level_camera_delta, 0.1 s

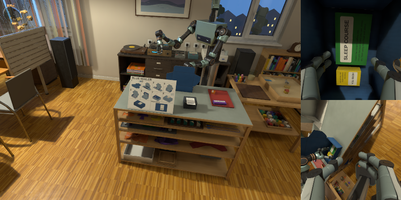R 143 659 2091, 10 85 -51, -44 50 75, 38, tips 0 -28 145, 12 27 146, -12 27 147. L 396 914 1757, -10 99 2, 18 0 98, 99, tips 0 59 146, 12 -57 147, -12 -57 147. Base. Camera 1754, 2 54 84, 100 -3 0

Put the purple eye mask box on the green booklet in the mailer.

R500500500500500500499t500500500i500499500m500500500 L501482501500500500501t500500500i500500500m500500500 B500500500
